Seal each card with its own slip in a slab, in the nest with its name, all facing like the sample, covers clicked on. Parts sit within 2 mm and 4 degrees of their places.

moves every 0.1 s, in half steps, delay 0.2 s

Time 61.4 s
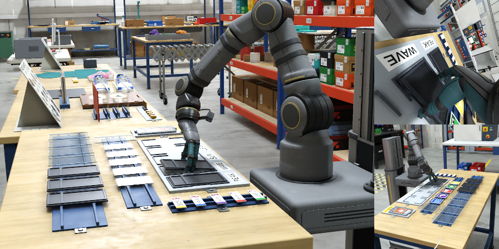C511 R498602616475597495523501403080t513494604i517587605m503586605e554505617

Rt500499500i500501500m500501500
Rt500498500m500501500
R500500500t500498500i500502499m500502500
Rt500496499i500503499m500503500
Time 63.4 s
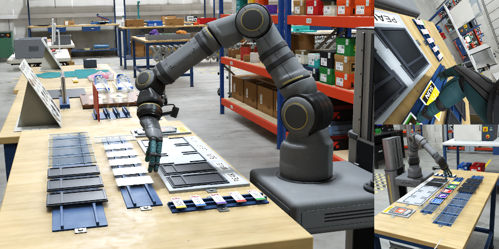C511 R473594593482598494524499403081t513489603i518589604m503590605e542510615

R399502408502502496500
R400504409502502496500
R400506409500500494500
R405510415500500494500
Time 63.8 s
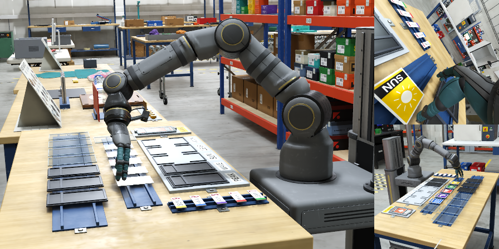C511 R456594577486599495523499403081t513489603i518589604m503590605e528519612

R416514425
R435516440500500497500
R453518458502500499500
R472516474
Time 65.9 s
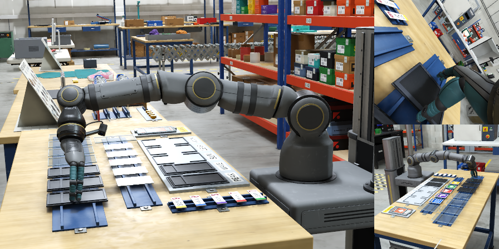C511 R435600557490599496523499403081t513489603i518589604m503590605e508550594

hold
hold
R500500500
Rt500508501i500495501m500497500
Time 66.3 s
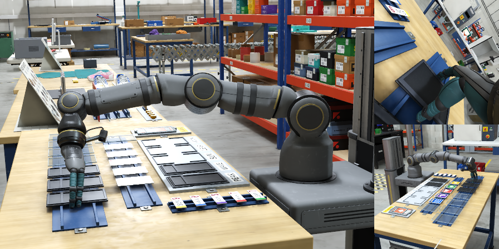C511 R435603558490599496523499403081t513489603i518589604m503590605e508551594

Rt500510501i500492501m500495500
Rt500509501i500493501m500495500
Rt500502501i500499501m500495500
Rt500505501i500496501m500499500
Rt500508501i500494501
Rt500509501
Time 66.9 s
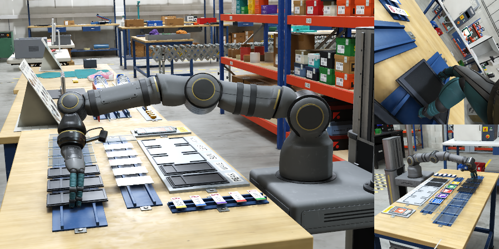C511 R435603557490599496523499403080t513494604i518586605m503586605e508551594

hold
Rm500498500
hold
hold
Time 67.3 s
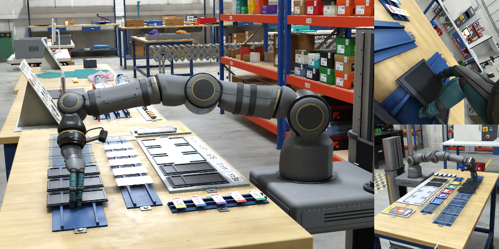C511 R435603557490599496523499403078t513496604i518586604m503587605e508551594

hold
R501492502
R503486503
R509474513
R519468528
R535468552498500501500
R550472573
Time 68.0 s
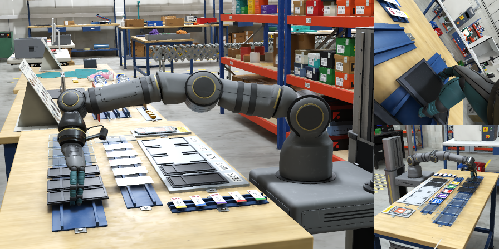C511 R436601558490599496523499403078t513496604i518586604m503587605e509549595

R561478592500500503500
R569482601500500503500
R573488606500500503500
R573490606
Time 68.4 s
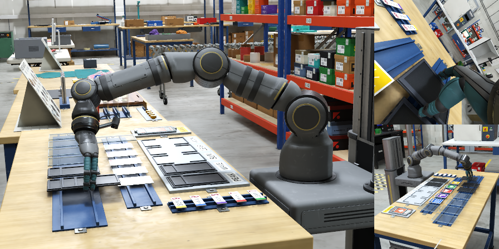C511 R443596569488599496523498403078t513496604i518586604m503587605e515534605

R572494607500498503500
R572494607
R572496607500500503500
R572498607500500503500
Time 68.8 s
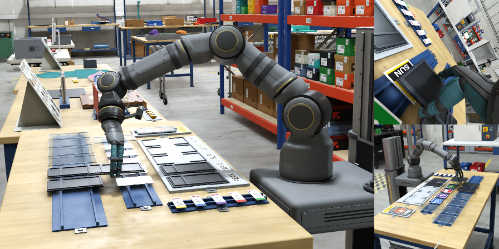C511 R455594588486599495523499403078t513496604i518586604m503587605e527522615

R572500607
R572500607498500501500
R570502606500500503500
R570504606
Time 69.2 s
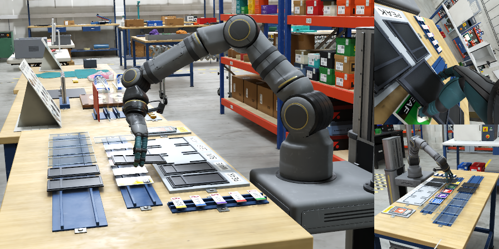C511 R468594607484599495523499403078t513496604i518586604m503587605e537516621

R570506606500500503500
R569508601
R562510589500500503500
R551514577
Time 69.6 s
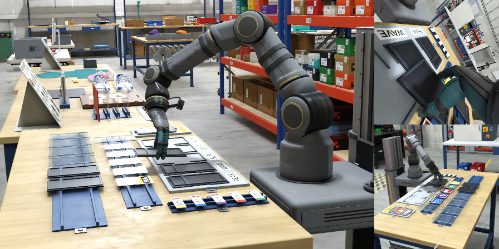C511 R480595626482598495523499403078t513496604i518586604m503587605e544514625

R537516555
R524516537500500500500
R513510518
R504504507
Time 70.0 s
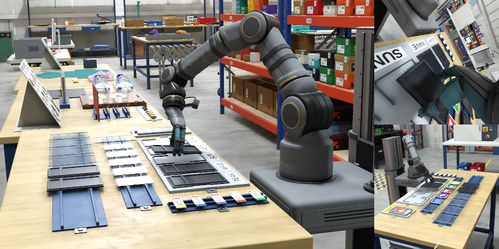C511 R490597640480598494523499403078t513496604i518586604m503587605e548514629

hold
hold
R499500498
hold
